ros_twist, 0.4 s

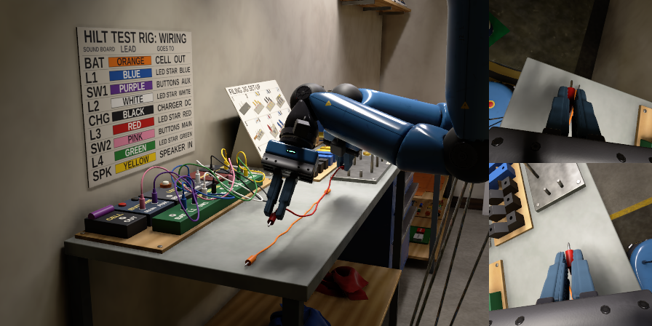R 359 -214 942, 13 -61 -78, -95 14 -27, 11. L 370 252 950, 9 58 -81, 97 12 19, 11. Base. Camera 43 1092 1236, 41 -89 -22, -91 -42 -1

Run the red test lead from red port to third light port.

right_twist: {linear: {x: 0.098, y: 0.071, z: 0.124}, angular: {x: 0.44, y: -0.56, z: -0.17}}
right_gripper: {position: 0.000}
left_twist: {linear: {x: 0.139, y: -0.081, z: 0.117}, angular: {x: -0.50, y: -0.39, z: 0.18}}
left_gripper: {position: 0.000}
cmd_vel: {linear: {x: 0.000, y: 0.000}, angular: {z: 0.000}}
